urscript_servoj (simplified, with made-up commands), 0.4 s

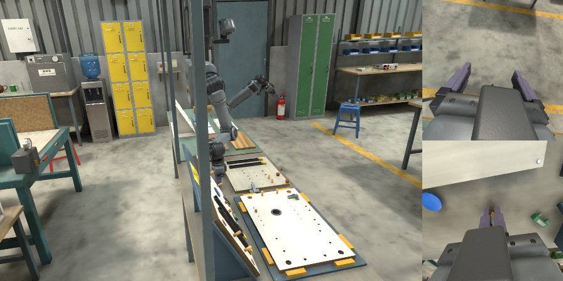R joints 20 -10 122 119 -51 -105 -75, 6 -522 18, -1 0 -100, 5 -100 0, 10. L joints 24 5 -3 108 10 -88 -8, 640 277 287, 69 7 -72, 2 -100 -7, 94. Torso joints 497. Base. Camera -220 -1851 821, 14 92 -37, 99 -16 -4
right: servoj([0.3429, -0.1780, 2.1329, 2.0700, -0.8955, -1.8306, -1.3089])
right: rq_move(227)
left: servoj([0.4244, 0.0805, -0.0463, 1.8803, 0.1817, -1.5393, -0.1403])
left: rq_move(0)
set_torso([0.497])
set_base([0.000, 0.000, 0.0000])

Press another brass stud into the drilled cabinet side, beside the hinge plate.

right: servoj([0.3086, -0.2079, 2.0679, 2.0976, -0.7460, -1.8359, -1.3885])
right: rq_move(254)
left: servoj([0.4248, 0.0805, -0.0472, 1.8795, 0.1821, -1.5387, -0.1396])
set_base([0.000, 0.000, 0.0001])
